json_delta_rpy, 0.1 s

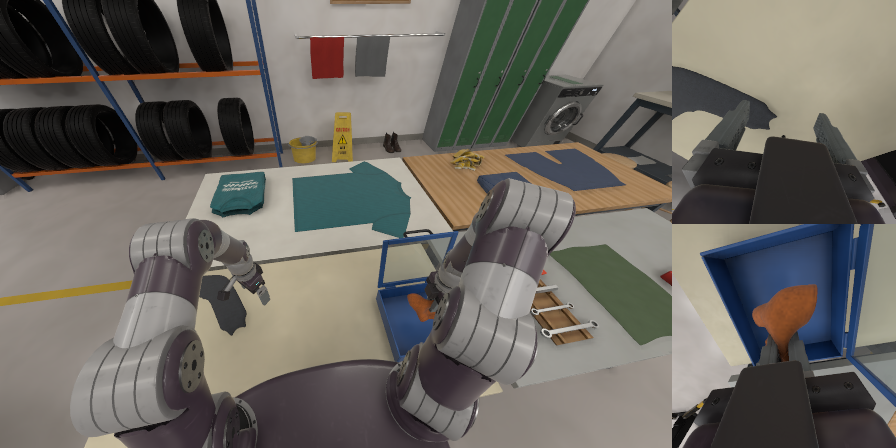R 281 -373 966, -1 1 -100, 100 -3 -1, 17. L 442 193 936, 1 0 -100, -72 -70 -1, 94. Base. Camera 22 -15 1652, 69 -12 -71, -18 -98 0

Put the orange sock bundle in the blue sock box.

{"right": {"position": {"x": -0.1, "y": -0.1, "z": -4.8}, "grip": 0.10}}
